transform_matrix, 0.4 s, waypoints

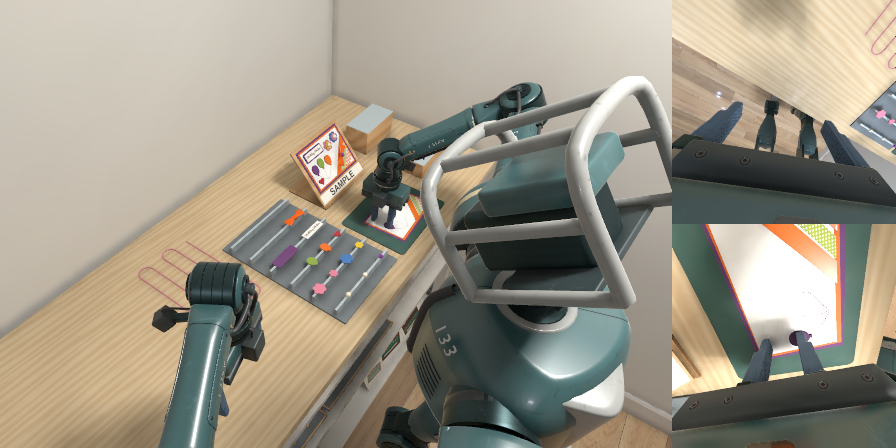R 297 -494 14, 0 2 -100, -96 27 1, 34. L 403 110 229, 0 0 -100, 0 -100 0, 110. Base. Camera 173 421 920, 18 -68 -71, -96 -29 2
right matrix: -0.265 -0.964 -0.002 0.297 -0.964 0.265 0.016 -0.494 -0.015 0.006 -1.000 0.014; gripper: 0.034
left matrix: 1.000 0.000 0.000 0.403 0.000 -1.000 0.000 0.110 0.000 0.000 -1.000 0.229; gripper: 0.110
base: 0.000 0.000 0.000

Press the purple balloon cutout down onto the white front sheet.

right matrix: -0.266 -0.964 -0.001 0.296 -0.964 0.266 0.014 -0.494 -0.014 0.004 -1.000 0.020
left matrix: 1.000 0.000 0.000 0.402 0.000 -1.000 0.000 0.110 0.000 0.000 -1.000 0.229
